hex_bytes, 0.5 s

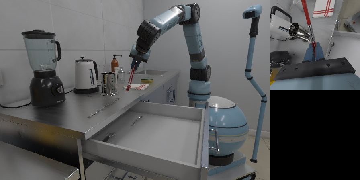R -5 76 886, -31 71 63, 93 35 6, 11. Camera 407, 0 23 97, 100 2 0

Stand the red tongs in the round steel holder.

A663A2802A15A5A4E6EFA
